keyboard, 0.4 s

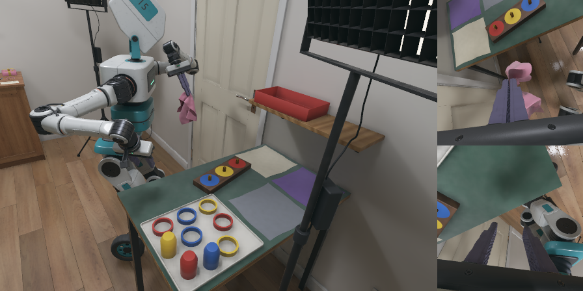R -253 564 842, 7 82 57, -99 0 12, 50. L -134 418 1341, 44 85 -31, -84 27 -46, 2. Base. Camera 723, 4 48 88, 100 -8 0

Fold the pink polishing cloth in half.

R> a1 L> s1 x1 B 0 -1 -1.1
